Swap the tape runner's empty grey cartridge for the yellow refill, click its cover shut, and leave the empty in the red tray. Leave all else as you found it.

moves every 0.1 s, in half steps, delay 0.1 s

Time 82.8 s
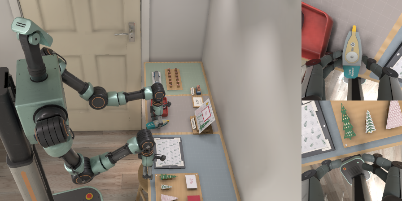C541 R503818480510600502484504401043t500470629i512529630m488530630e427791461 L514827573500600500535500406049t500534645i512467646m488468646e435770560

L497478499
L498476501m500499500
L498478501
hold
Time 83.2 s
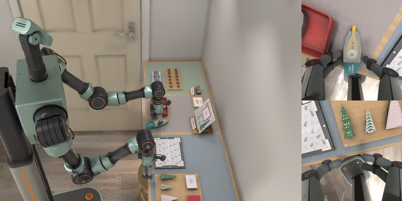C541 R503818480510600502484504401043t500470629i512529630m488530630e427791461 L513824573500600500535500406050t500535645i512467646m488467646e435770559

hold
hold
L504498500t500492500i500508500m500508500
L511498504t500488500i500511500m500511500
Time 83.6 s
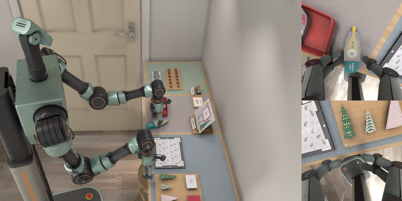C541 R503818480510600502484504401043t500470629i512529630m488530630e427791461 L513822573500600500535500406051t500535645i512467646m488467646e435770559

L513498505t500488500i500511500m500511500
L513500505t500488500i500511500m500511500
L511500504t500499500i500501500m500500501
L511500504t500497499i500502500m500502500
